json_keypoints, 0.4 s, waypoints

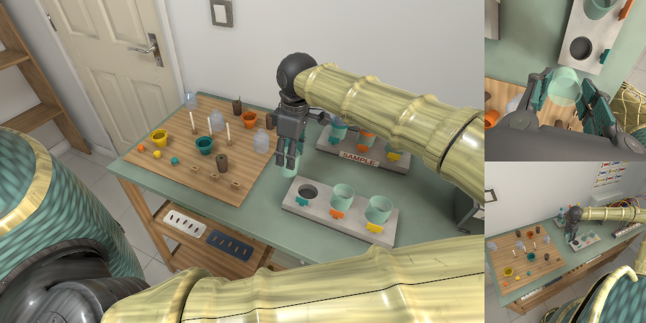R 607 -203 128, 1 0 -100, -99 -14 -1, 51. Camera 120 -429 627, 56 45 -70, 59 -81 -5
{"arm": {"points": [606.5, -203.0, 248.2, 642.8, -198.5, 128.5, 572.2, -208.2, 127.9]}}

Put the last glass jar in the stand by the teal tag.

{"arm": {"points": [600.1, -267.1, 231.1, 633.4, -263.4, 111.0, 566.4, -272.6, 111.2]}}
